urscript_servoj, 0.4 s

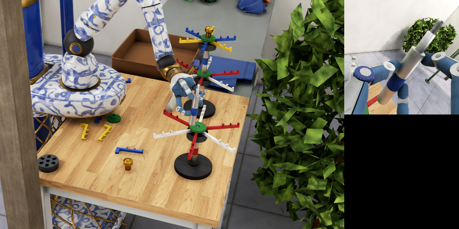R joints -12 31 -16 129 -126 67 -103, 565 -204 297, 63 -78 -7, -78 -63 2, 42, tips 0 -11 148, 31 21 146, -31 21 147. Torso joints 589. Base. Camera 794 -1543 1132, -19 82 -55, 96 27 7
servoj([-0.2143, 0.5327, -0.2717, 2.2572, -2.1932, 1.1675, -1.8039])
rq_move(180)
set_thumb([0.000, -0.011, 0.148])
set_index([0.031, 0.021, 0.146])
set_middle([-0.031, 0.021, 0.147])
set_torso([0.589])
set_base([0.000, 0.000, 0.0000])

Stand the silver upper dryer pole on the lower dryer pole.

servoj([-0.2515, 0.5921, -0.2492, 2.3256, -2.3106, 1.2895, -1.6684])
rq_move(207)
set_thumb([0.000, 0.005, 0.139])
set_index([0.029, 0.011, 0.145])
set_middle([-0.029, 0.010, 0.145])
